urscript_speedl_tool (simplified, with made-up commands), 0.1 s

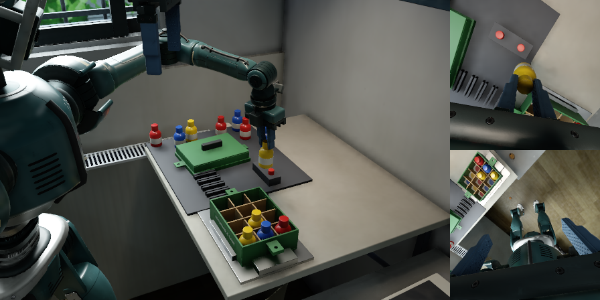R -94 187 630, 0 100 0, -13 0 -99, 110. L 115 568 1040, 11 99 10, 67 0 -74, 23. Base. Camera 1597, 0 49 87, 100 1 0

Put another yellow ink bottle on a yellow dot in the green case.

right: speedl(in_tool([0.000, 0.000, 0.000, 0.00, 0.00, 0.00]), a=5)
right: rq_move(0)
left: speedl(in_tool([-0.162, 0.148, -0.024, 0.00, 0.00, 0.00]), a=5)
left: rq_move(214)
set_base([0.000, 0.000, 0.00])
